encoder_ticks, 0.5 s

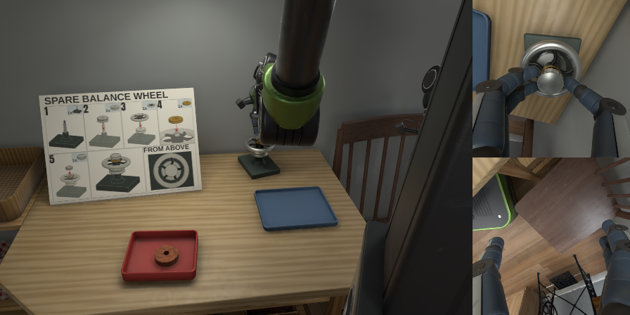R joints -20 38 40 14 -116 22, 566 -20 120, 0 0 -100, 100 0 0, 126, tips 0 -75 146, 12 74 147, -12 74 147. L joints 19 17 75 -19 -56 -151, 595 432 124, -1 0 -100, 73 69 -1, 33, tips 0 25 145, 12 -25 147, -12 -24 146. Torso joints 721. Base. Camera -332 151 640, 79 31 -53, 37 -93 2
1823,2484,2501,2207,732,2294,126,0,-75,146,12,74,147,-12,74,147,2268,2244,2897,1837,1407,335,33,0,25,145,12,-25,147,-12,-24,146,721,0,0,2048

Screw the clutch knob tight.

1822,2484,2501,2206,732,2294,126,0,-75,146,12,74,147,-12,74,147,2221,2365,2715,1593,1059,1049,52,0,35,145,12,-34,147,-12,-34,146,721,0,0,2048
